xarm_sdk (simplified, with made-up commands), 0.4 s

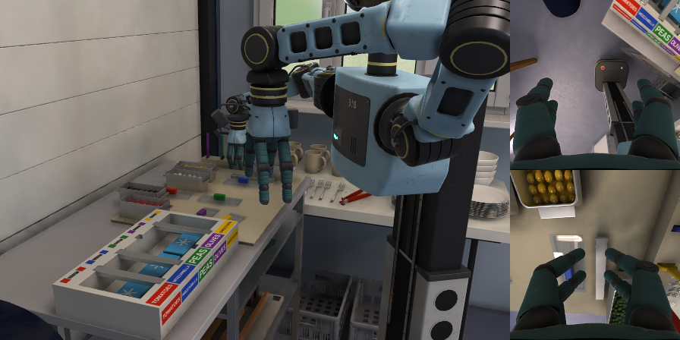R 243 -715 69, 0 2 -100, -47 -88 -2, 27, tips 18 -21 131, 19 22 131, -19 21 131, -19 -22 131. L 347 219 338, 0 0 -100, 0 -100 0, 112, tips 19 66 131, 19 -66 131, -19 -66 131, -19 66 131. Base. Camera 521 981 619, -19 -93 -32, -98 19 1
right.set_servo_cartesian([243.0, -715.0, 69.4, -178.9, 0.4, -27.8])
right.set_gripper_position(202)
right.move_thumb(18.5, -21.2, 131.5)
right.move_index(18.6, 21.5, 131.2)
right.move_middle(-18.6, 21.5, 130.6)
right.move_ring(-18.6, -21.6, 130.6)
left.set_servo_cartesian([347.0, 219.3, 338.3, 180.0, 0.1, 0.0])
left.set_gripper_position(850)
left.move_thumb(18.6, 66.1, 131.0)
left.move_index(18.6, -66.1, 131.0)
left.move_middle(-18.6, -66.1, 131.0)
left.move_ring(-18.6, 66.1, 131.0)
base.move(0.0, 0.0, 0.0)

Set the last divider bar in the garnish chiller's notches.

right.set_servo_cartesian([238.8, -726.5, 49.0, -179.7, 0.0, -27.7])
right.set_gripper_position(201)
right.move_index(18.6, 21.3, 131.3)
right.move_middle(-18.6, 20.9, 130.5)
right.move_ring(-18.6, -20.9, 130.5)
left.set_servo_cartesian([347.0, 219.6, 338.3, 179.9, 0.1, 0.0])
base.move(0.0, -0.1, 0.0)
